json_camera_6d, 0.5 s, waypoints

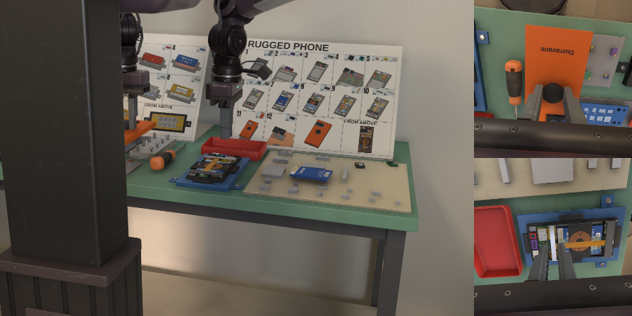R -24 -58 1267, -2 95 31, -24 30 -92, 12. L -256 -80 1270, -2 95 32, -97 -10 22, 28. Base. Camera 1283, 2 -95 -31
{"right": {"position": [-0.024, -0.058, 1.267], "rotation": [0.971, 0.093, -0.221, -0.239, 0.299, -0.924], "gripper": 0.012}, "left": {"position": [-0.256, -0.080, 1.270], "rotation": [-0.242, 0.304, -0.922, -0.970, -0.097, 0.223], "gripper": 0.028}, "base": [0.000, 0.000, 0.000]}

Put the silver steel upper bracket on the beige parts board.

{"right": {"position": [-0.030, -0.051, 1.271], "rotation": [0.970, 0.096, -0.221, -0.240, 0.300, -0.923], "gripper": 0.012}, "left": {"position": [-0.255, -0.080, 1.270], "rotation": [-0.241, 0.303, -0.922, -0.970, -0.099, 0.221], "gripper": 0.000}, "base": [0.000, 0.000, 0.000]}
